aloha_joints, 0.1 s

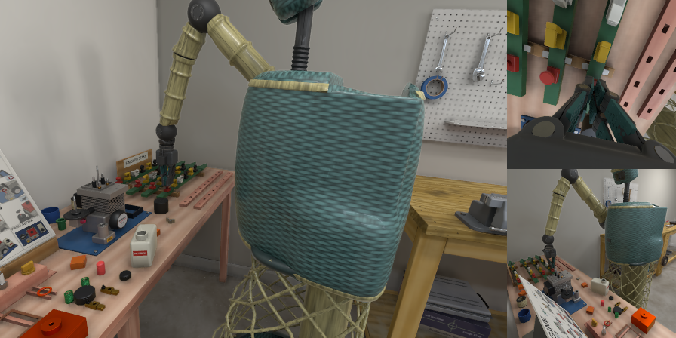R joints 137 -9 1 117 16 -20 69, 644 -168 85, 1 -1 -100, -98 -21 0, 6. Torso joints 652. Base. Camera -151 749 529, 36 -88 -29, -91 -40 7
[2.395, -0.151, 0.009, 2.047, 0.286, -0.352, 1.199, 0.06, 0.652, 0.000, 0.000, 0.000]

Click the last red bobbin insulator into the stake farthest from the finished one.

[2.350, -0.146, 0.009, 2.031, 0.289, -0.325, 1.194, 0.07, 0.651, 0.000, 0.000, 0.000]
